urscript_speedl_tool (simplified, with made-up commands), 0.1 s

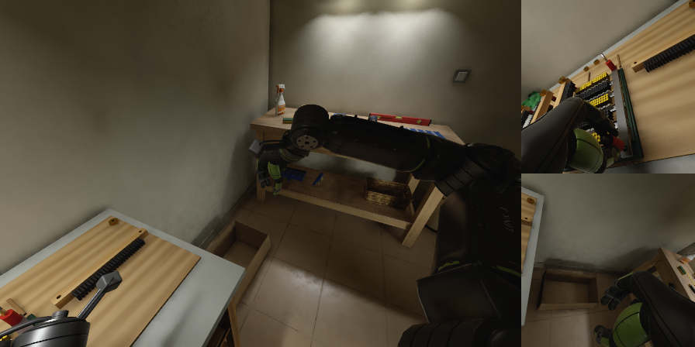R 26 324 438, 0 100 -1, -50 1 87, 30, tips 15 24 124, 24 69 125, 6 69 125, -10 40 66, -21 39 59. L -349 491 107, -3 100 0, 99 3 -14, 11, tips 15 -33 124, 24 -58 126, 6 -59 125, -10 -43 56, -22 -42 51. Base. Camera 586, 0 54 84, 100 0 0

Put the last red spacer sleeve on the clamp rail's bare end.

right: speedl(in_tool([0.000, 0.000, 0.000, 0.00, 0.00, 0.00]), a=5)
right: rq_move(175)
right: set_thumb([0.000, 0.000, 0.000])
right: set_index([0.000, 0.000, 0.000])
right: set_middle([0.000, 0.000, 0.000])
right: set_ring([0.000, 0.000, 0.000])
right: set_little([0.000, 0.000, 0.000])
left: speedl(in_tool([0.003, 0.003, 0.066, 0.00, 0.00, 0.00]), a=5)
left: rq_move(255)
left: set_thumb([0.000, 0.000, 0.000])
left: set_index([0.000, 0.000, 0.000])
left: set_middle([0.000, 0.000, 0.000])
left: set_ring([0.000, 0.000, 0.000])
left: set_little([0.000, 0.000, 0.000])
set_base([0.000, 0.000, 0.00])
